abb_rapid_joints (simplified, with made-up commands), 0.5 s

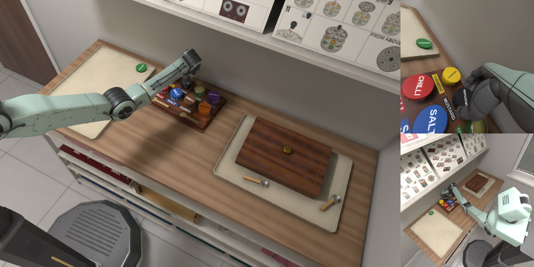R joints 27 53 47 27 -77 -50, 796 -252 69, -2 0 -100, 93 37 -2, 53, tips 20 19 149, 31 91 150, 8 91 150, -13 51 69. Torso joints 645. Base. Camera -111 -641 1075, 53 17 -83, 38 -92 5
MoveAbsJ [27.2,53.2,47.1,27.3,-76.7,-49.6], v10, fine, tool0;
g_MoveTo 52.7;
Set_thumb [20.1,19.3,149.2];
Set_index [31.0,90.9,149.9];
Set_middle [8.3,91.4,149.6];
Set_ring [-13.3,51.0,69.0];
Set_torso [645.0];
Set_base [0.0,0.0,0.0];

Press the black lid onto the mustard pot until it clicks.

MoveAbsJ [27.2,53.3,45.5,27.5,-75.4,-50.3], v20, fine, tool0;
g_MoveTo 35.8;
Set_thumb [23.3,53.3,140.8];
Set_index [28.9,74.7,146.6];
Set_middle [7.4,76.3,145.5];
Set_ring [-13.3,51.0,68.7];
